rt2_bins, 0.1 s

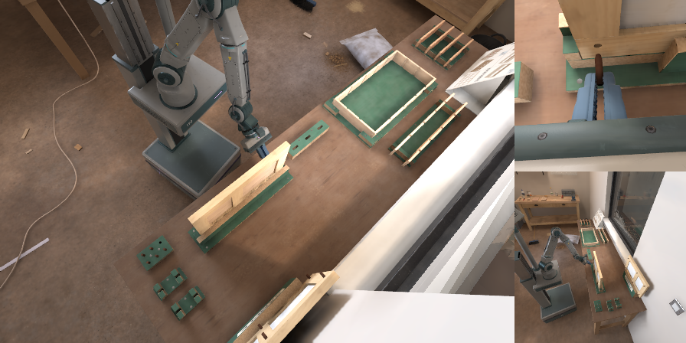R 555 -27 71, 69 -14 -70, -21 -98 0, 7. Base. Camera 755 -457 1041, -19 34 -92, 81 59 5

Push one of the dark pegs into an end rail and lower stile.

0 131 127 128 128 128 128 254 128 128 128
